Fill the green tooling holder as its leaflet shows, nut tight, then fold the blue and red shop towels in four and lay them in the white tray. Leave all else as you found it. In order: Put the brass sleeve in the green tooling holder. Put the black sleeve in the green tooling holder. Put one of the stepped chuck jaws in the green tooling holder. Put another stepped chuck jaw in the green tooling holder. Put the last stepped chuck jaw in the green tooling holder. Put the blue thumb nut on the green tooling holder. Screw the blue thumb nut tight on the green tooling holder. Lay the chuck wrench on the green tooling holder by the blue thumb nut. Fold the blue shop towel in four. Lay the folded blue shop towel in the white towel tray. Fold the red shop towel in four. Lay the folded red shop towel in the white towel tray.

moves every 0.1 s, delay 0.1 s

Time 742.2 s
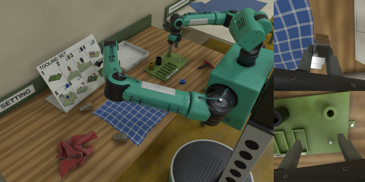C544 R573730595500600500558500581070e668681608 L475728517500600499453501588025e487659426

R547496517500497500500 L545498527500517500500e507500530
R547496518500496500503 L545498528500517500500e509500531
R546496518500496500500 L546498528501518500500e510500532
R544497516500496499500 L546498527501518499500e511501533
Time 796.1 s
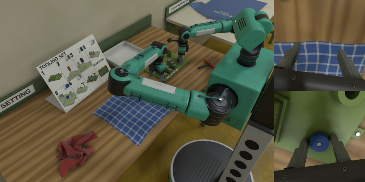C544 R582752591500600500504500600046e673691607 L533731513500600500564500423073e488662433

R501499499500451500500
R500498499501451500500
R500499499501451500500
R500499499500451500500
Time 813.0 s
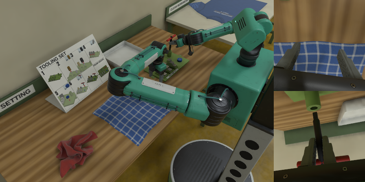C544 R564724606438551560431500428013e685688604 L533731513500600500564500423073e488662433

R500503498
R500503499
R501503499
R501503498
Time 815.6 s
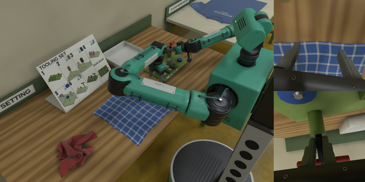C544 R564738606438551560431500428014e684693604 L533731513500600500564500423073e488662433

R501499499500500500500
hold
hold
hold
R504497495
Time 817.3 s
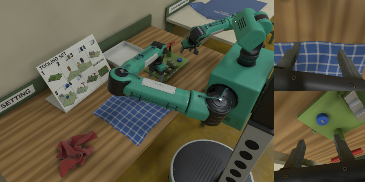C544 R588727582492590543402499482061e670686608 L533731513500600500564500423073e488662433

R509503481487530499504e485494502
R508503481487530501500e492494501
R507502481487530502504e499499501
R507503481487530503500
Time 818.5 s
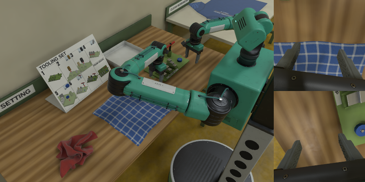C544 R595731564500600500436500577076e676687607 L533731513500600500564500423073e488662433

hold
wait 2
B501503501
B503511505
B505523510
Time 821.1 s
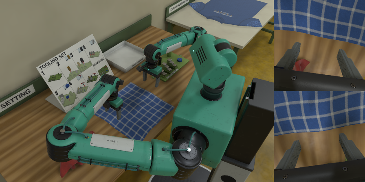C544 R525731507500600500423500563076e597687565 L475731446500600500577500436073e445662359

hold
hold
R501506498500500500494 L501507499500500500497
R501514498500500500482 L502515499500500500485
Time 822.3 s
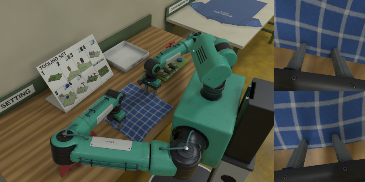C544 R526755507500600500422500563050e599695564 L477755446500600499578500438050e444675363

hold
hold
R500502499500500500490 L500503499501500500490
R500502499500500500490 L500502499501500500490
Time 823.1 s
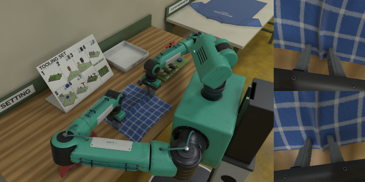C544 R526755507500600500422500562029e598696564 L477755446500600500578500438028e444676363

R500502499500500500490 L500502499501499500490
R500502499500500500490 L499502499501500500490
R500502499500500500490 L500502499500500500491
R500502499500500500494 L500502499500500500494
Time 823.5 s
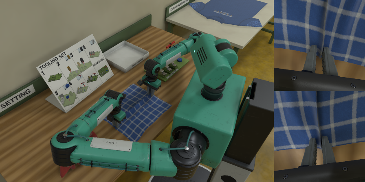C544 R526755507500600500422500562010e599696564 L477755446500600500578500438009e444676362

R500502499500500500495 L500502499500500500495
hold
hold
R501493499 L500493499
R501481499 L500481499
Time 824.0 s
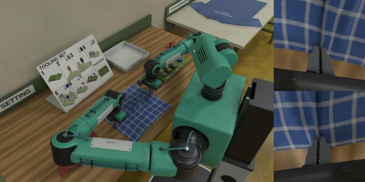C544 R526755507500600500422500562003e598696564 L477755446500600500579500438003e444676362

R502465498 L501464498
R503453497e497481502 L503452497e502473494
R503448497 L503447497e503469495
R503447498 L503447497e504471495
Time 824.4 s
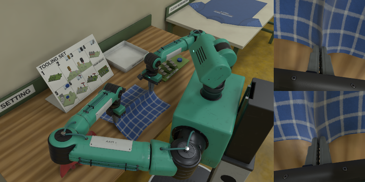C544 R526741507500600500422500562003e598690564 L477741446500600500579500438003e444668360

R502450499 L502450498e504475495
R499456500 L500455499e504479497
R492472505 L492471505e503488502
R484489512 L484489512
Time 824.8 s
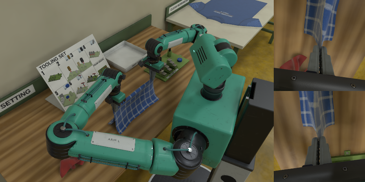C544 R526718507500600500422500562003e595682565 L477718446500600500578500438003e447655359

R476507518 L477508518
R472520521 L472520522
R472527521 L472528521
R474530520 L475529519e499517517
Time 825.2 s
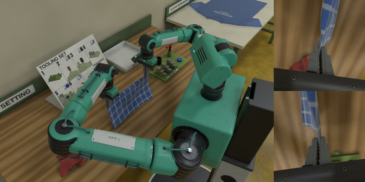C544 R515722515501600499422501562003e591685564 L467723455501600500579499438003e446661365

R476531518 L476530518e500515517
R477530518 L477531518
R477531517 L477532518
R477532518 L476531518
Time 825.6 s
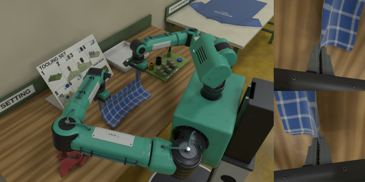C544 R504736524501600500422501562003e587691564 L456736463501600500579499438003e446669372

R477531517 L477530517
R479529516 L479529516
R483522512 L483523512
R489515508e491503498 L489515508
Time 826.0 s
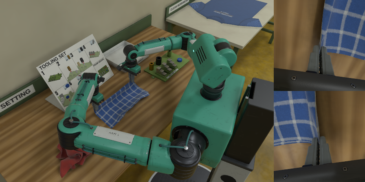C544 R495749532501600500422501562003e582696562 L446749471501600500579499438003e447677380

R495507503 L496507503
L499501500
L500499499
hold
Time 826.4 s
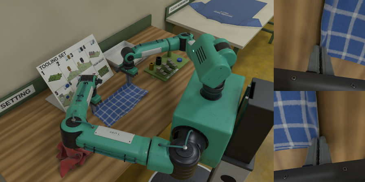C544 R493752533500600500422500562003e581695562 L444752473501600500579500438003e448679381

hold
hold
R497499502500500500527 L498499501500500500527
R494499504 L495499503
R494499504 L494499504
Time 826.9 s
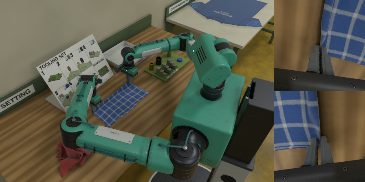C544 R492752534500600500422500562017e580695562 L443752473500600500578500438003e448679381

R496497503 L495498503e501499507
R498489500 L498490501e502493504
R499479497500503500506 L500480497500500501504
R499471489500510500500 L499471488500498501500
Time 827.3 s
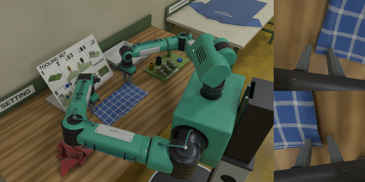C544 R490751536500600500422500562030e579695562 L441751475501600500579499438030e448677383

R499467480501518500509 L497468478501496500508
R498475471501525500500 L494474464500495500500
R496485467500531500509 L493483454500493499508e492490459
R496491466499534500500 L493487451500492499500e494489455
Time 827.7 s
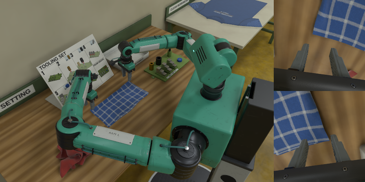C544 R489738526500600500445500584053e573692561 L439738463499600500582500443049e445669368

R497492465500534500510 L493490450500492500508
R497492465500534500500 L493490449500492500500
R497492465500534500509e477500492 L492491448500492500508
R497493465500534500500e477498492 L492491449499492500500
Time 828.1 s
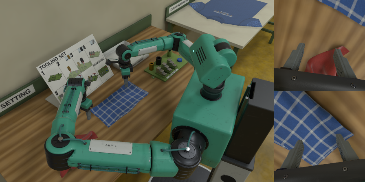C544 R487735511500600500495500600072e564693558 L436734441500600501589501454065e445667345

R497492465499534500509 L493490450499492499508
R497492466499533500500 L493490450500492499500e508498456
R497493468500531500503 L492491450500493500508e511496455
R498495474500525500500 L493491449499493500500e513498456
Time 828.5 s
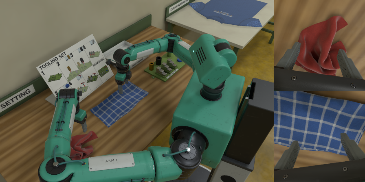C544 R485732496500600500544500590085e554693553 L432730419500600501594500465081e449665324

R499496483499517500500 L493490450499492500507e515500457
R500497492499508500500 L493489451500492500500e517501459
R501499498500502500500 L493490451500492500508e518503462
L493491451499492500500e519503464
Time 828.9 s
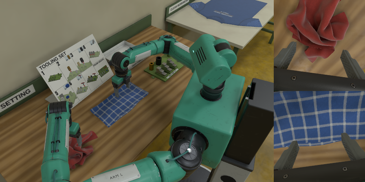C544 R485731490500600500562500578085e551693552 L429726397500600501597500477096e457666305

L494491454499493500503e519502468
L496493464500494500500
L497495476500496500500
L499497489
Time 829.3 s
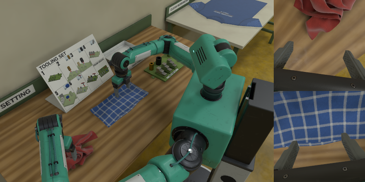C544 R485731489500600500562499578085e551693552 L426723379500600501599501487100e465667292

hold
L501499500
hold
hold
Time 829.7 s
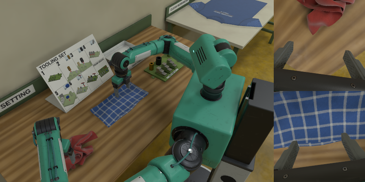C544 R484731490501600500562500578085e551693552 L426722377500600500599500487100e465667292

hold
R502499501 L502499502
R502500502
hold
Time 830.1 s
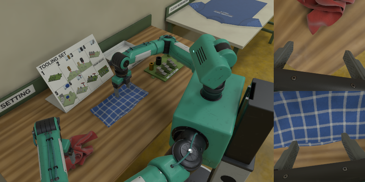C544 R485731490500600500562500578085e551693552 L426722377500600500599500487100e465667292

L502499501
hold
hold
R499506501500501500497
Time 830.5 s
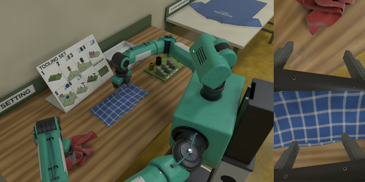C544 R485731490501600500562499578085e551693552 L426722377500600500599500487100e465667292

R497514502500501500490
R494524504500502500500
R492531505500502501485
R492534504500502501500
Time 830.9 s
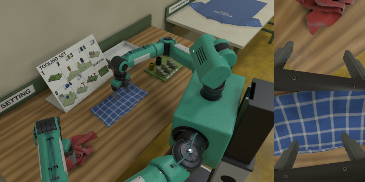C544 R482741492500600500564500577085e551698551 L426722377500600500599500487100e465667292

R494533503
R497527502500501500500
R500520501
R501511501
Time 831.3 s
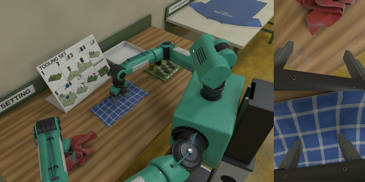C544 R480754492501600500565499576070e552704550 L426722377500600500599500487100e465667292

R501505501
hold
R501502501
hold
hold
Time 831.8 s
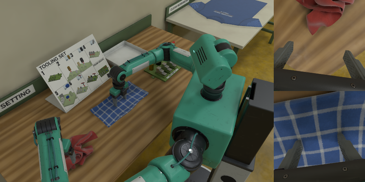C544 R480755492500600500565499576070e552704550 L426722377500600500599500487100e465667292

R501502501500500500490
R501502501500500500490
R501502500500500500490
R501502500500500500490
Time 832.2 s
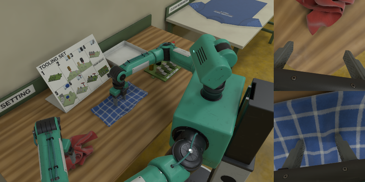C544 R480755493500600500565500576051e552704550 L426722377500600500599500487100e465667292

R502502500500500500490
R502502500500500500490
R502502501500500500490
R502502501500500500490
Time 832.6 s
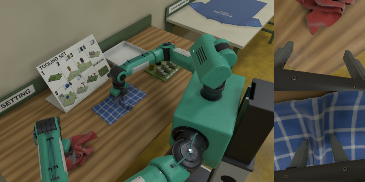C544 R480755492500600501565500576031e552704550 L426722377500600500599500487100e465667292

R501502500499499500490
R501502500499499500490
R501502500500500500490
R501502500500500500490
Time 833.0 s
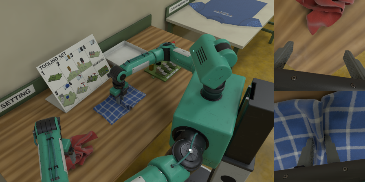C544 R480754493500600500565500576013e552705550 L426722377500600500599500487100e465667292

R501502500500500500494
R502502501500500500494
hold
R501502500
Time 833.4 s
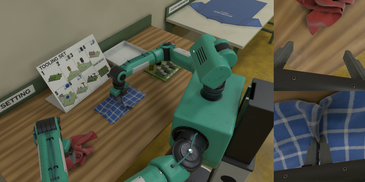C544 R480754492500600500565500576004e552704550 L426722377500600500599500487100e465667292

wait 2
R501494500
R502485500
R501471501500500500495e496485502
R502463501e495481502
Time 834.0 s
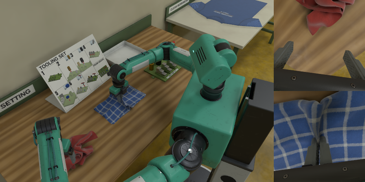C544 R480750493500600500565500576003e552703550 L426723377500600500599500487100e465667292

R502467500e496486501
R501478500e496490500 L501499500
R501489500
hold
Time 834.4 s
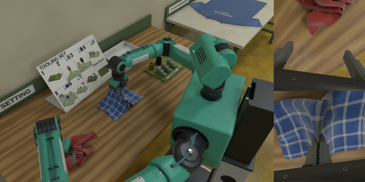C544 R480738493500600500565500576003e550697551 L426722377500600500599500487100e465667292

R501499500
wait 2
R502491502
R502480504
R502466506
